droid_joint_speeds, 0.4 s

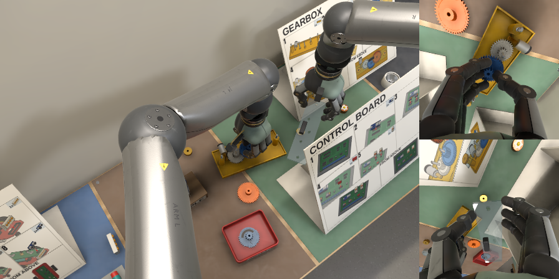R joints 98 24 -120 79 -68 12 -87, 598 -195 137, -3 -3 -100, -62 -78 4, 42, tips 0 -31 145, 23 29 147, 0 29 146, -23 29 146. L joints 87 1 -114 67 -66 7 9, 566 -5 72, -1 0 -100, 86 51 -1, 11, tips 0 14 145, 23 -5 145, 0 -15 148, -23 -6 144. Torso joints 813. Base. Camera 157 172 961, 45 -7 -89, -25 -97 -5

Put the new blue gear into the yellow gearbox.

[0.00, 0.00, 0.00, 0.00, 0.00, 0.00, 0.00, 0.78, 0.000, 0.000, 0.000, 0.000, 0.000, 0.000, 0.000, 0.000, 0.000, 0.000, 0.000, 0.000, -0.01, 0.00, -0.01, 0.00, 0.01, -0.01, 0.00, 1.00, 0.000, 0.000, 0.000, 0.000, 0.000, 0.000, 0.000, 0.000, 0.000, 0.000, 0.000, 0.000, 0.000, 0.000, 0.000, 0.000]
